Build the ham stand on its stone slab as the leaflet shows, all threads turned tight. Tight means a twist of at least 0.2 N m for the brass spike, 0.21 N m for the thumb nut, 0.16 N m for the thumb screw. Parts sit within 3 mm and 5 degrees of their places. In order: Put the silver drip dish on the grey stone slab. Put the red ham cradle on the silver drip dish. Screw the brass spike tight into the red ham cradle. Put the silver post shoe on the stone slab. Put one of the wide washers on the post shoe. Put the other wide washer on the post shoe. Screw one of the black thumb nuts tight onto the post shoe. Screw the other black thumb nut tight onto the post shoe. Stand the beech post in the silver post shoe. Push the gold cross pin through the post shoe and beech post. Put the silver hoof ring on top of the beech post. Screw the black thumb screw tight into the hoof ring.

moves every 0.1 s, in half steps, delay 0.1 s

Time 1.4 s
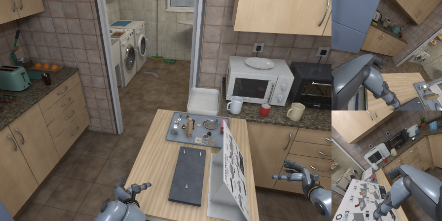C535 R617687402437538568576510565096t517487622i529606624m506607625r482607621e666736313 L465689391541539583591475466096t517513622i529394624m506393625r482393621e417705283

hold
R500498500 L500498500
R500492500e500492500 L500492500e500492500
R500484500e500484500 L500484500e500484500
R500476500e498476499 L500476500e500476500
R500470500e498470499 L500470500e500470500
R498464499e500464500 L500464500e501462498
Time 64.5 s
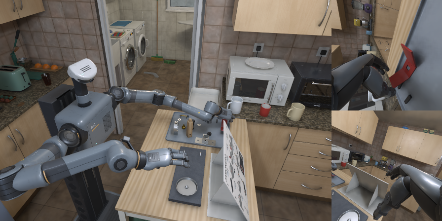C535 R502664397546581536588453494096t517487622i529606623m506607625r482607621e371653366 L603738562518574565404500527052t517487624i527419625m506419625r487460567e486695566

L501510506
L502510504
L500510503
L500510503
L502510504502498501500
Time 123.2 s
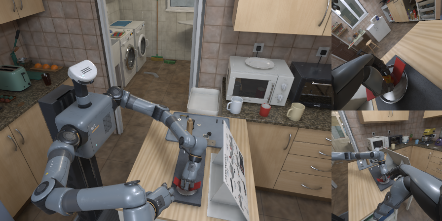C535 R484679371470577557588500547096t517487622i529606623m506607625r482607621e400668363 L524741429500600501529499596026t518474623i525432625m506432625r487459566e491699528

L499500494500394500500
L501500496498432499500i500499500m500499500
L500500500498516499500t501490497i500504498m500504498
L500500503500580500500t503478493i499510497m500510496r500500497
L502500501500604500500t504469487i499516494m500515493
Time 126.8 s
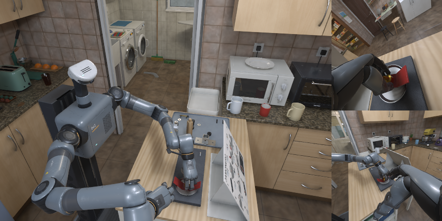C535 R484679371470577557588500547096t517487622i529606623m506607625r482607621e400668363 L524741429500600501469499595021t517472624i525433624m506436624r487459566e488707535

L500502503500584500500t503476492i499512497m500510495r500500497
L502500501500604500500t503468487i499515495m500514493
L500498500500606500500t502479493i499510497m500510496
L498498499500600500500t500495499i500503499m500503499r500500501
L500496500500594500500t500502500i500499500m500499500r500500502
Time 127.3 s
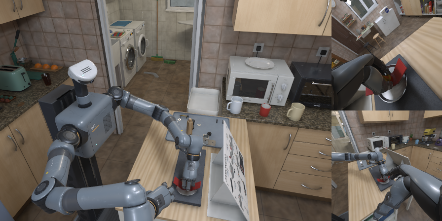C535 R484679372470577557588500547096t517487622i529606623m506607625r482607621e400668363 L524742429500600501531499595016t518469623i525436624m506437624r487459564e490700527

L498496499500550500500t499503500i500498500m500498500
L498498499502478501500t499503500i500498500m500498500
L499500502502424501500t499502500i500497500m500497500
L498500503500402500500i500498500
L496500502500396500500t499498500i500500501m500501500r500500501
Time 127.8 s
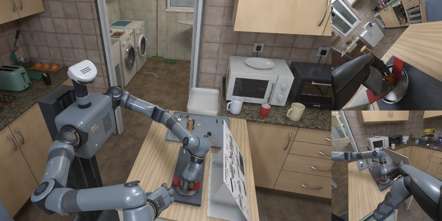C535 R484679371470577557588500547096t517487622i529606623m506607625r482607621e400668363 L525741429500600501544499590024t517474623i525433624m506434624r487459565e490698523

L497500498500394500500t499495500i500503500m500504500
L498502496498394499500i500504500m500504501
L500500497498448499500i500502500m500501500
L498500499500534500500t502484495i499507498m500506497r500500498
L502502501500588500500t504472489i499512496m500511494r500500497
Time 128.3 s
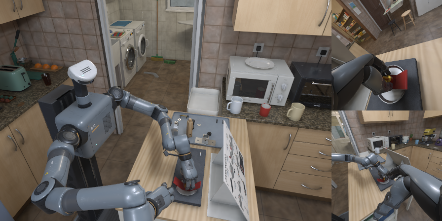C535 R484679371470577557588500547096t517487622i529606623m506607625r482607621e400668363 L524741429500600501463499593021t516472624i525435625m506435625r487459566e489706536

L502500501499604502500t504473489m500512494
L500498500500604500500t502483495i499507498m500507497
L501498498500598500500t500497500i500502500m500502500r500500501
L501496498500592500500t499502500i500499500m500499500r500500502
L498498499500548500500t499502500i500499500m500498500
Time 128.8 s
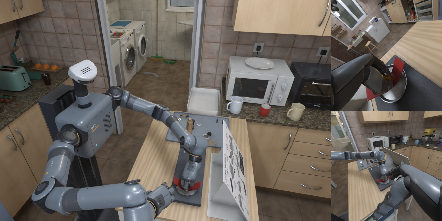C535 R484679371470577557588500547096t517487622i529606623m506607625r482607621e400668363 L524741429500600500548500588018t518470623i525435624m506436624r487459564e491697523

L498498499502476501500t499502500i500498500m500498500
L499500502502424501500t499501500i500497500m500497500
L498502503500404500500
L497500500500396500500t500499500i500501500m500501501r500500501e491548576
L497500498500394500500i500504500m500504501
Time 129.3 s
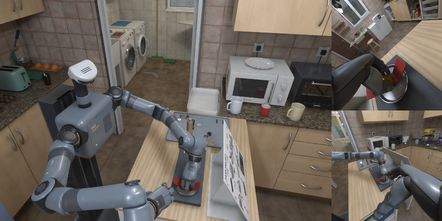C535 R484679371470577557588500547096t517487622i529606623m506607625r482607621e400668363 L525741429500600501526499597025t517474624i525432624m506432624r487459565e491699529

L498500496498394499500e482544526
L501500498498448499500t500495499i500501500m500502499
L500502500500532500500t502483495i500506498m500506497r500500498
L502502504500588500500t503472490i499511496m500511494r500500497
L503498502500606500500t503467487i499514495m500514494
